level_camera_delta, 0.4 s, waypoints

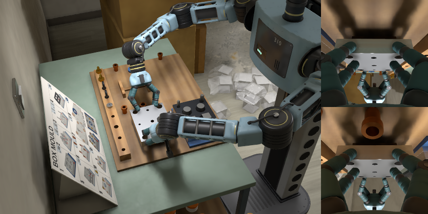R -91 964 1046, 19 81 -56, 95 0 31, 55, tips 19 -36 131, 19 36 131, -19 36 131, -19 -36 131. L -41 965 886, -17 80 57, -96 0 -29, 56, tips 19 36 131, 19 -37 131, -19 -36 131, -19 36 131. Base. Camera 1037, -2 68 73, 100 4 0

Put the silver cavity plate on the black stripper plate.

R504462489497500499502t498499501i500500501 L496461513503500501499t498501501i500502501m500500500r500500500 B500500500
